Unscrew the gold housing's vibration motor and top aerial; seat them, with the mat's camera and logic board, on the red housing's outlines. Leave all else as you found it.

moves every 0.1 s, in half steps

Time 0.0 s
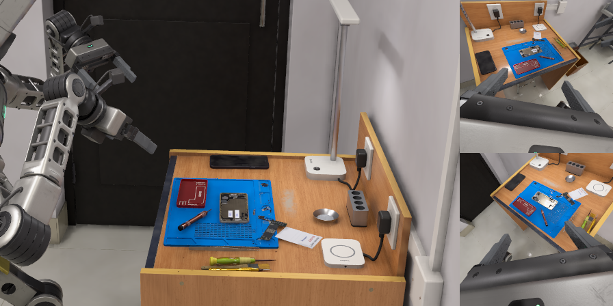C523 R457643615549567556576498435110e419651529 L438639696568556453441504419110e388669760

hold
R500496500 L500496500
R500488500e500488500 L500488500e500488500
R500474500e498474500 L500476500e498474500
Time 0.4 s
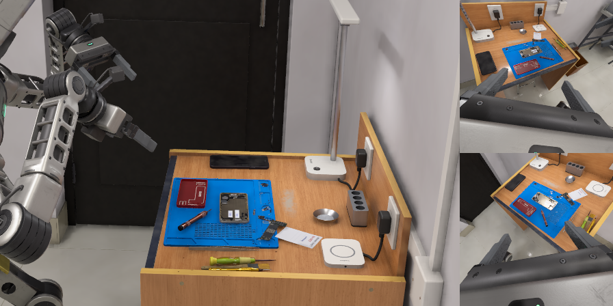C523 R457641615549567556576498435110e419651530 L438637696568556453441504419110e388667760

R500462500e498460500 L500462500e498462500
R500454500e504456503 L500452500e502454500
R500446500e509454506 L500444500e508446499
R500448500e506454503 L500450500e504450501
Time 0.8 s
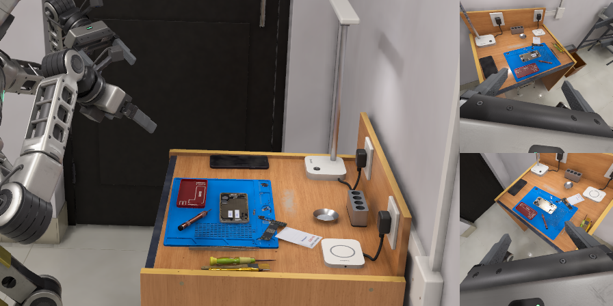C523 R457632615549567556576498435110e420642530 L438628696569556453441504419110e389658760

R500454500e502454500 L500454500e502454500
R500460500e498458500 L500460500e498460500
R500456500e500458500 L500458500e500458500
R500460500e500458500 L500460500e498460500
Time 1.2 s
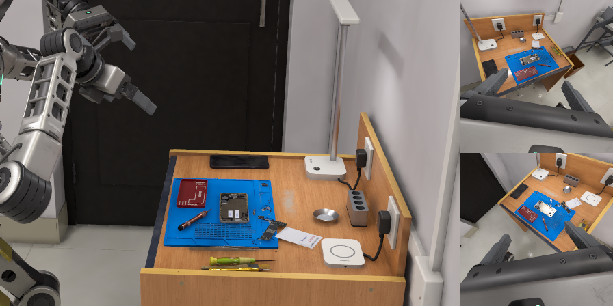C523 R456621615549567556576498435110e420632530 L438617696568556453441504419110e389648760

R500458500e500458500 L500458500e500458500
R500458500e500456500 L500458500e500458500
R500460500e500458500 L500460500e500460500
R500460500e500460500 L500462500e500460500
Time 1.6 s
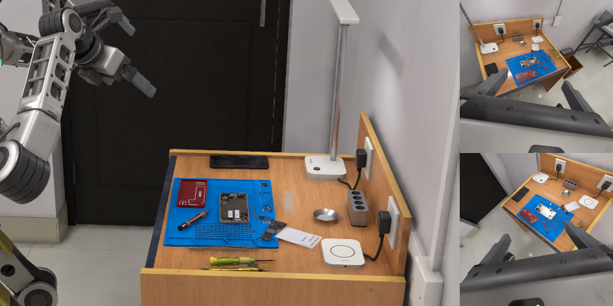C523 R456612615549567556576498435110e420623530 L438608696568556453441504419110e389639760

R500462500e500462500 L500462500e500462500
R500464500e500462500 L500462500e498462500
R500466500e496462497 L500464500e496464499
R500470500e489460494 L500470500e492470499
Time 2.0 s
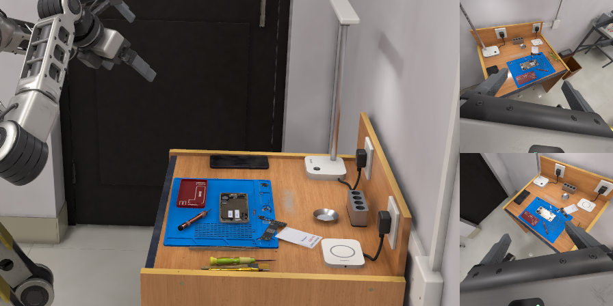C523 R457604615549567556576498435110e420615530 L438600696568556453441504419110e389631760

R500482500e491472494 L500482500e492482501
hold
hold
hold
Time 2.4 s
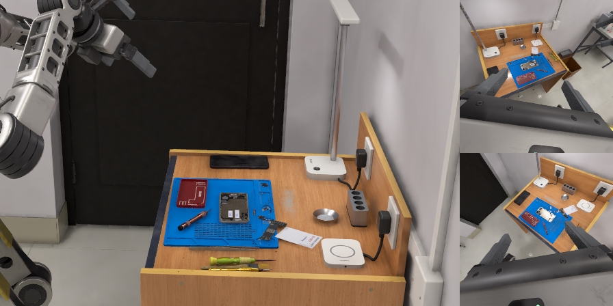C523 R457603615549567556576498435110e418611529 L438599696568556453441504419110e388629760

hold
R500498500
B500500502
B501500508
B502500518
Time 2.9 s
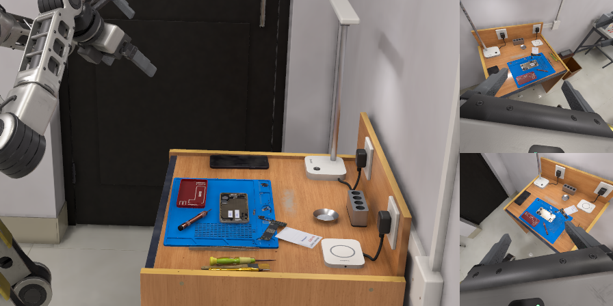C523 R457603616549567556576498435110e420611530 L437599697569556454442504419110e387628760

B503500530
R500500502 L500500502 B503500541
R500500502 B504500551
B505500559
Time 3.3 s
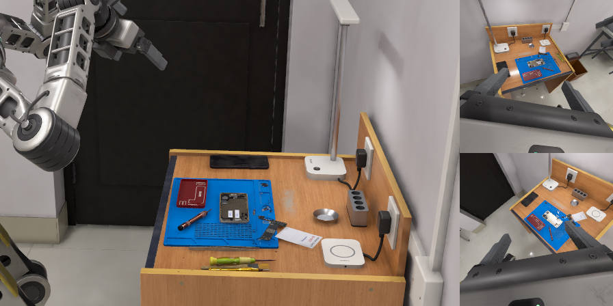C523 R461603629542567561583498445110e434611539 L432599707574556462452504412110e375629764

R501500503 L499500502 B506501566
B506501572
B507500576
B507500579
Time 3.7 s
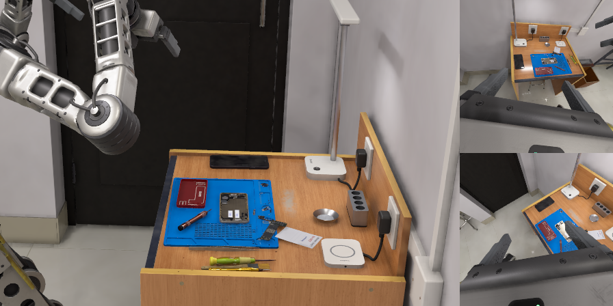C523 R464603653528567569593498463110e457612559 L419599723580556479471504404110e351629766

B507501580
B507501579
B507500577
B506500573
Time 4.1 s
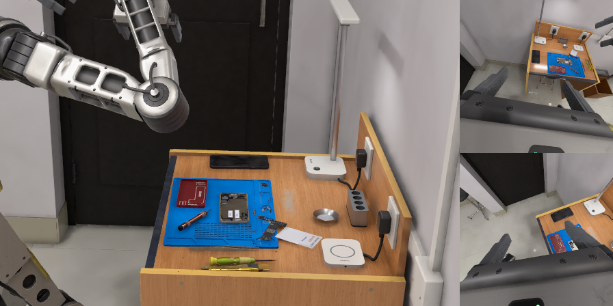C523 R461603679511567573599498486110e476612587 L401599737583556498495504400110e325629763

B505500567
B505501560
B505501553
B504500543
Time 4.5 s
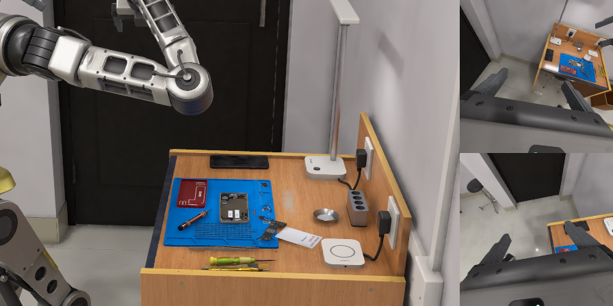C523 R455603699497567574600498505110e487611611 L385599745582556513513504401110e305629756

L502500499 B503500533
R501498497 B502500522
B501500511
R501500497 L502500499 B505500500
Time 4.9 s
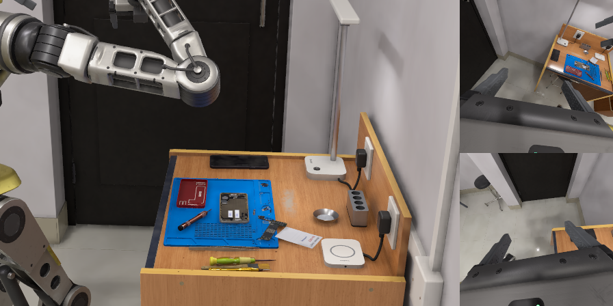C523 R451603707492567574599498512110e490611621 L379599747581556519520504402110e298629753

B516500490
B531499483
B544499477
B554499473
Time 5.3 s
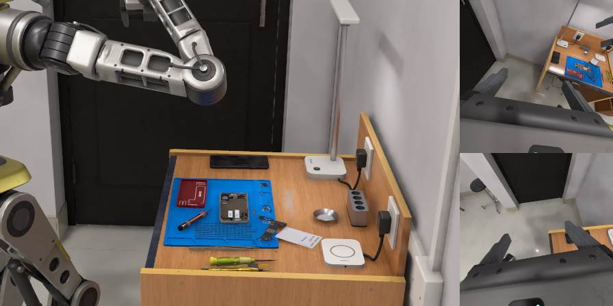C523 R460603712496567574600498507110e494611625 L389599756581556516516504401110e309628766

R503500501 B559499470
B560498469
L503500500 B557498470
B550499474
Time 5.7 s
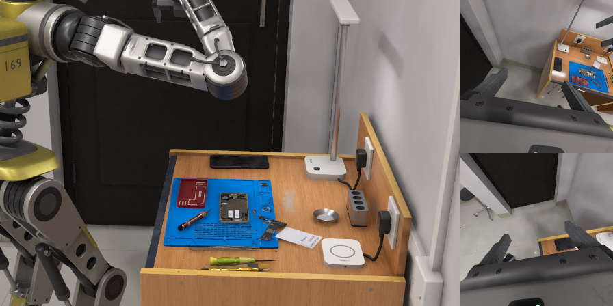C523 R479603724502567574600498498110e505611634 L412599775582556508507504400110e333628791

B539499479
B525499486
R497500497 L496498498 B511500493
B501500495
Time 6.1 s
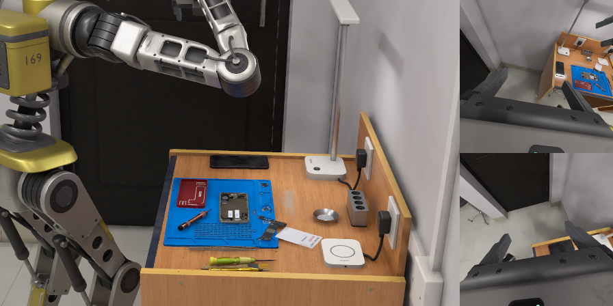C523 R489603730505567574600499494110e510611638 L425599783583556504502504400110e346628803

B498500490
L500500497 B499500480
B500500471
B501500462
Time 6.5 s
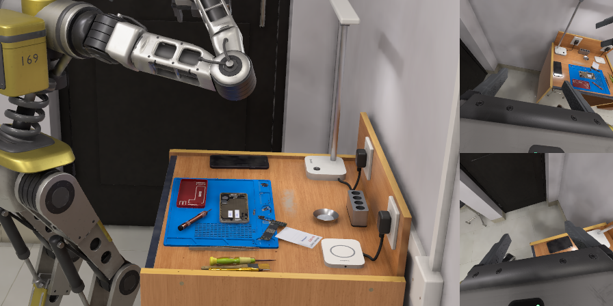C523 R490603724510567574599498489110e507611631 L429599780583556500497504400110e352628805

B501500454
R501500499 B501500447
L503500500 B500500440
B500500434
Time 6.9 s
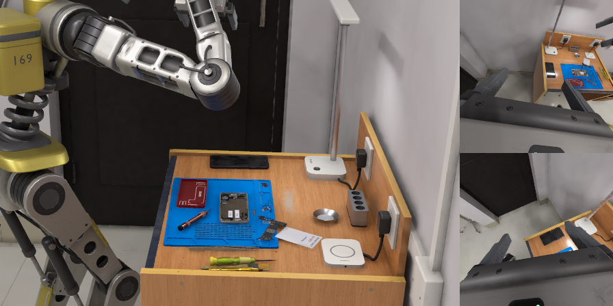C523 R494603708521567571596498473110e496611614 L443599773582556487482504402110e371628810

B500500429
B500500425
B500500421
B500500419
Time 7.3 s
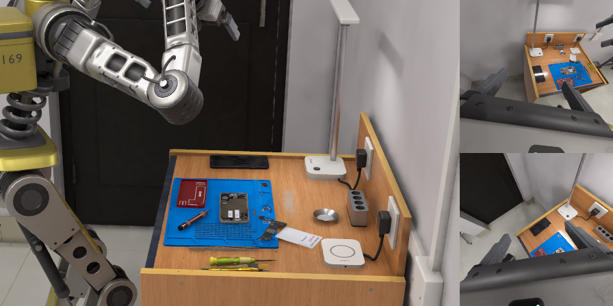C523 R496603684536567565588498453110e477611592 L460599759577556469460504408110e398628811

B500500418
B500500417
B500500418
B500500419
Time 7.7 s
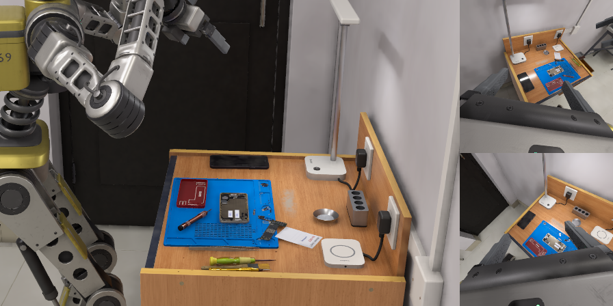C523 R492603661549567556576498435110e450611573 L474599742568556453441504419110e428628805

B500500422
B500500425
B500500430
B500500435
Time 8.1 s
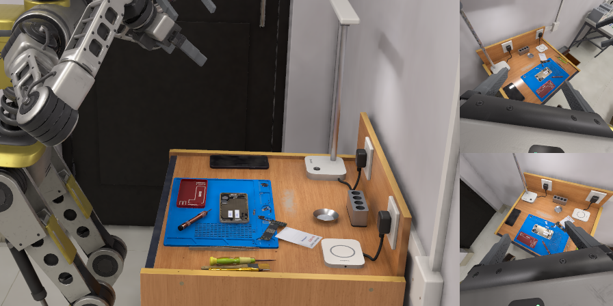C523 R482603636562567541557498418110e423611563 L484599719554556437423504437110e453628793

B500500441
B500500447
B500500455
B500500463
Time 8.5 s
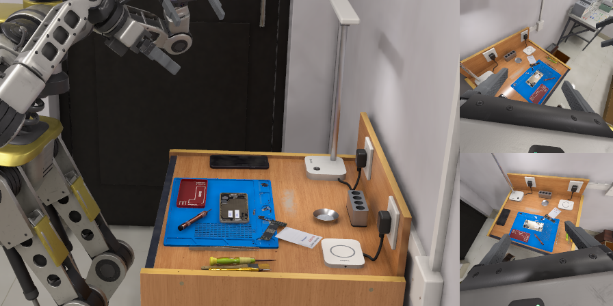C523 R472603622568567531543498410110e402611559 L488599704543556430413504450110e469628782

B500500471
L499500502 B500500480
R501500502 B500500489
B503500497
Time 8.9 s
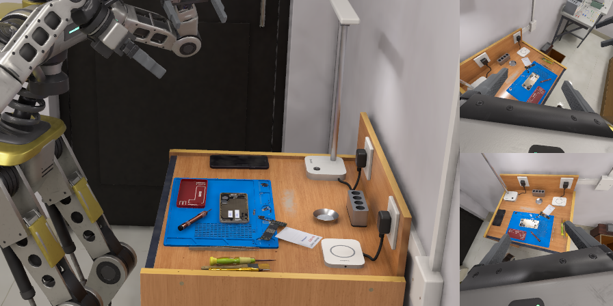C523 R467603617570567526537498407110e394611559 L489599697539556427411504456110e474628777

B514500503
B527500507
B534500508
B528500506
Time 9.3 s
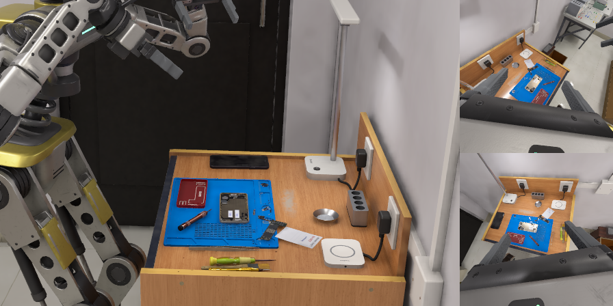C523 R478603616569567527538498407110e405611556 L498599697540556427411504454110e482628776

hold
hold
hold
hold
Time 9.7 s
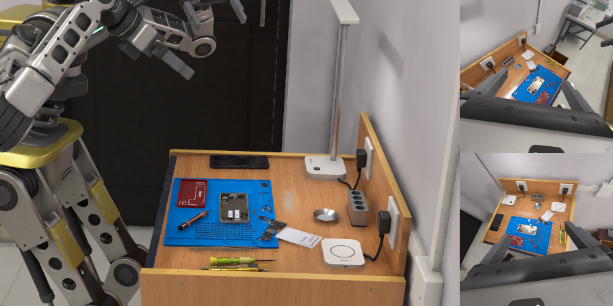C523 R481603616569567528538498408110e409611556 L500599696540556428411504454110e485628775

hold
hold
hold
E499508
